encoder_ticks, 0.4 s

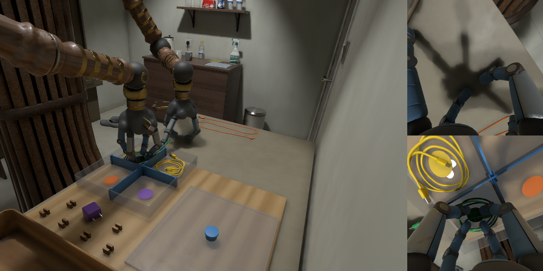R joints 32 63 -123 109 52 -71 -105, 451 -32 30, 0 1 -100, -96 -28 0, 36, tips 0 -28 178, 28 -1 178, 0 28 178, -28 1 179. L joints 77 37 -117 110 32 -91 47, 482 200 9, 0 0 -100, -100 -1 0, 33, tips 0 27 162, 146 0 157, 0 -26 163, -146 0 157. Torso joints 513. Base. Camera 950 -591 483, -37 81 -45, 89 44 7
2413,2767,643,3290,2636,1239,857,36,0,-28,178,28,-1,178,0,28,178,-28,1,179,2921,2468,722,3294,2416,1014,2577,33,0,27,162,146,0,157,0,-26,163,-146,0,157,513,0,0,2048

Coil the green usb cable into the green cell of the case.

2504,2637,710,3289,2552,1120,1321,39,0,-29,179,29,1,179,0,29,179,-29,0,179,2920,2468,723,3294,2416,1013,2577,33,0,26,163,145,0,157,0,-26,163,-145,0,158,513,0,0,2048
